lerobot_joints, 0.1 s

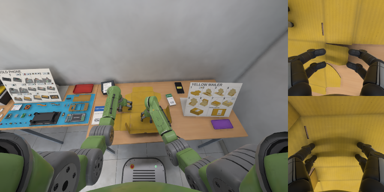R joints -21 1 23 67 145 110 73, 463 -46 16, 1 0 -100, -5 100 0, 108, tips 19 -62 146, 18 62 147, -18 62 147, -18 -63 146. L joints 1 13 22 52 44 -104 -56, 548 158 25, 2 -19 -98, -5 98 -19, 51, tips 19 36 132, 18 -31 131, -18 -32 130, -18 35 132. Torso joints 798. Base. Head 0 55. Camera 100 2 854, 57 0 -82, 0 -100 0
{"right_j1.pos": -21.4, "right_j2.pos": 1.0, "right_j3.pos": 23.2, "right_j4.pos": 66.8, "right_j5.pos": 144.5, "right_j6.pos": 110.2, "right_j7.pos": 72.8, "right_grip.pos": 86, "right_thumb_x.pos": 18.7, "right_thumb_y.pos": -61.8, "right_thumb_z.pos": 146.3, "right_index_x.pos": 18.4, "right_index_y.pos": 62.2, "right_index_z.pos": 146.6, "right_middle_x.pos": -18.4, "right_middle_y.pos": 61.8, "right_middle_z.pos": 146.8, "right_ring_x.pos": -18.4, "right_ring_y.pos": -63.3, "right_ring_z.pos": 146.4, "left_j1.pos": 0.9, "left_j2.pos": 12.6, "left_j3.pos": 22.3, "left_j4.pos": 52.1, "left_j5.pos": 43.9, "left_j6.pos": -104.4, "left_j7.pos": -56.0, "left_grip.pos": 41, "left_thumb_x.pos": 18.6, "left_thumb_y.pos": 36.0, "left_thumb_z.pos": 132.3, "left_index_x.pos": 18.4, "left_index_y.pos": -31.4, "left_index_z.pos": 130.8, "left_middle_x.pos": -18.4, "left_middle_y.pos": -32.2, "left_middle_z.pos": 130.5, "left_ring_x.pos": -18.4, "left_ring_y.pos": 35.3, "left_ring_z.pos": 132.0, "t1.pos": 798.0, "forward.pos": 0.0, "left.pos": 0.0, "turn_left.pos": 0.0, "pan.pos": 0.0, "tilt.pos": 55.0}

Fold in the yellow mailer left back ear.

{"right_j1.pos": -21.4, "right_j2.pos": 1.9, "right_j3.pos": 21.8, "right_j4.pos": 65.3, "right_j5.pos": 145.2, "right_j6.pos": 108.3, "right_j7.pos": 73.9, "right_grip.pos": 74, "right_thumb_x.pos": 19.3, "right_thumb_y.pos": -59.2, "right_thumb_z.pos": 147.6, "right_index_x.pos": 18.4, "right_index_y.pos": 56.5, "right_index_z.pos": 148.5, "right_middle_x.pos": -18.4, "right_middle_y.pos": 60.4, "right_middle_z.pos": 147.2, "right_ring_x.pos": -18.4, "right_ring_y.pos": -51.7, "right_ring_z.pos": 148.4, "left_j1.pos": -0.5, "left_j2.pos": 11.3, "left_j3.pos": 24.4, "left_j4.pos": 55.5, "left_j5.pos": 47.6, "left_j6.pos": -109.5, "left_j7.pos": -51.3, "left_grip.pos": 29, "left_thumb_x.pos": 17.6, "left_thumb_y.pos": 30.0, "left_thumb_z.pos": 130.3, "left_index_x.pos": 18.4, "left_index_y.pos": -31.1, "left_index_z.pos": 131.4, "left_middle_x.pos": -18.4, "left_middle_y.pos": -32.1, "left_middle_z.pos": 130.4, "left_ring_x.pos": -18.4, "left_ring_y.pos": 30.6, "left_ring_z.pos": 131.4, "t1.pos": 795.1, "forward.pos": 0.0, "left.pos": -0.1, "turn_left.pos": 0.0, "pan.pos": 0.0, "tilt.pos": 55.0}
